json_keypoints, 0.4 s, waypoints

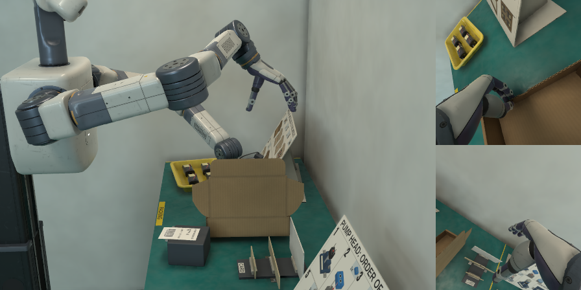R 624 23 472, 0 0 -100, 100 0 0, 96, tips 15 -12 123, 21 106 124, 4 106 125, -13 107 122, -28 104 102. L 530 269 55, 1 -34 -94, 2 -94 34, 0, tips 15 -44 123, 25 -56 125, 6 -57 124, -10 -43 56, -22 -42 51. Base. Camera 438 -1451 846, 2 95 -31, 100 -3 -2
{"right": {"points": [624.3, 23.2, 591.9, 566.5, 23.4, 471.8, 682.5, 23.2, 472.0], "thumb": [15.0, -12.0, 123.1], "index": [21.1, 105.6, 124.2], "middle": [4.0, 106.3, 125.3], "ring": [-12.5, 106.7, 121.6], "little": [-28.1, 104.4, 102.2]}, "left": {"points": [528.9, 310.4, 168.2, 530.3, 259.9, 58.9, 529.9, 278.7, 52.0], "thumb": [15.5, -44.1, 123.1], "index": [25.1, -56.2, 124.8], "middle": [6.5, -57.4, 123.9], "ring": [-10.0, -43.0, 55.9], "little": [-21.8, -41.8, 50.5]}, "base": [0.0, 0.0, 0.000]}

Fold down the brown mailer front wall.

{"right": {"points": [624.4, 22.9, 591.8, 566.6, 23.1, 471.8, 682.6, 22.9, 471.9]}, "left": {"points": [529.7, 295.3, 165.1, 532.4, 244.8, 55.8, 531.5, 263.6, 48.9], "thumb": [18.3, -68.5, 111.0], "index": [21.2, -41.9, 118.7], "middle": [5.1, -47.1, 118.9], "ring": [-10.4, -42.4, 56.2], "little": [-21.3, -41.4, 51.3]}}
